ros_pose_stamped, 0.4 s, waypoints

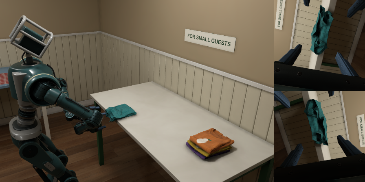R 449 -61 11, 97 24 -7, 7 -1 100, 96. L 447 57 11, 97 -24 -7, -7 0 -100, 95. Base. Camera -120 -1502 874, 47 80 -38, 86 -51 0
right_pose: {position: {x: 0.4489, y: -0.0608, z: 0.0111}, orientation: {x: 0.457, y: 0.570, z: 0.542, w: 0.415}}
right_gripper: {position: 0.0961}
left_pose: {position: {x: 0.4467, y: 0.0573, z: 0.0107}, orientation: {x: -0.454, y: 0.573, z: -0.541, w: 0.417}}
left_gripper: {position: 0.0949}
base: {forward: 0.0000, left: 0.0000, turn_left: 0.000}

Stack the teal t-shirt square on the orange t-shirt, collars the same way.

right_pose: {position: {x: 0.5204, y: -0.0594, z: 0.0070}, orientation: {x: 0.457, y: 0.571, z: 0.541, w: 0.415}}
right_gripper: {position: 0.0978}
left_pose: {position: {x: 0.5176, y: 0.0577, z: 0.0066}, orientation: {x: -0.452, y: 0.575, z: -0.538, w: 0.418}}
left_gripper: {position: 0.0979}
base: {forward: 0.0001, left: 0.0000, turn_left: 0.000}
